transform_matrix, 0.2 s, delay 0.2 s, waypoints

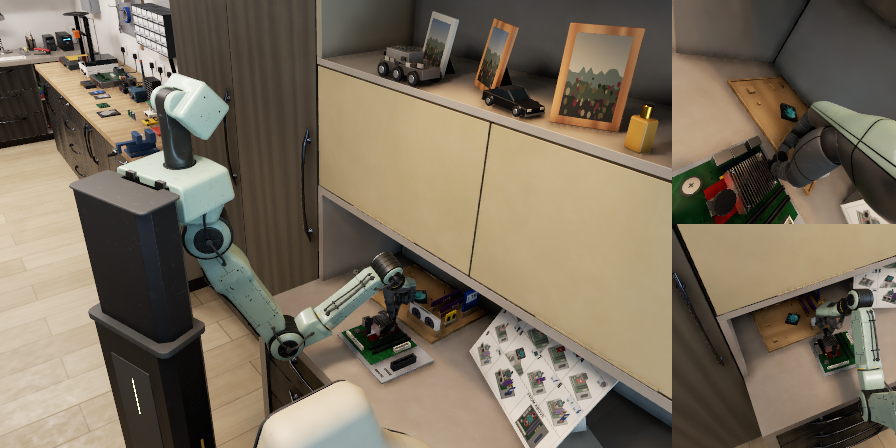R 572 -263 89, 0 0 -100, 100 7 0, 7, tips 20 37 149, 21 73 151, 8 54 85, -14 50 75. Base. Camera -702 -895 1148, 73 49 -47, 56 -83 1
matrix: -0.070 0.998 0.001 0.572 0.998 0.070 -0.001 -0.263 -0.001 0.001 -1.000 0.089; gripper: 0.007; thumb: 0.020 0.037 0.149; index: 0.021 0.073 0.151; middle: 0.008 0.054 0.085; ring: -0.014 0.050 0.075
base: 0.000 0.000 0.000

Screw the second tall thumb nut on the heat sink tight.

matrix: -0.070 0.998 0.004 0.572 0.998 0.070 -0.008 -0.262 -0.009 0.003 -1.000 0.090; gripper: 0.013; thumb: 0.021 0.033 0.149; index: 0.020 0.079 0.151; middle: 0.008 0.053 0.084
